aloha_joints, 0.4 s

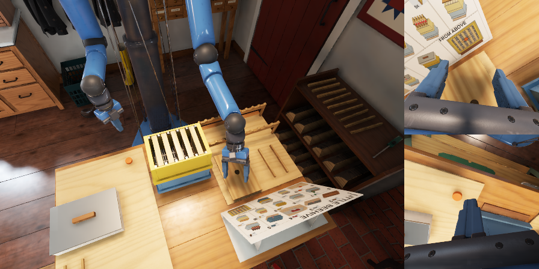R joints 4 -22 124 7 -92 -33, 334 -208 172, 18 10 -98, -50 87 0, 0. L joints 0 24 59 9 -47 131, 706 189 145, 59 -12 -80, -60 -72 -34, 74. Torso joints 829. Base. Camera 945 -75 921, -51 22 -83, 35 94 4
[-0.002, 0.424, 1.031, 0.158, -0.825, 2.281, 0.79, 0.074, -0.391, 2.165, 0.118, -1.599, -0.584, 0.00, 0.829, 0.000, 0.000, 0.000]

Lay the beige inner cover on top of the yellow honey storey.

[0.061, 0.369, 0.981, 0.192, -0.693, 2.491, 0.79, 0.074, -0.391, 2.165, 0.118, -1.599, -0.584, 0.00, 0.829, 0.000, 0.000, 0.000]
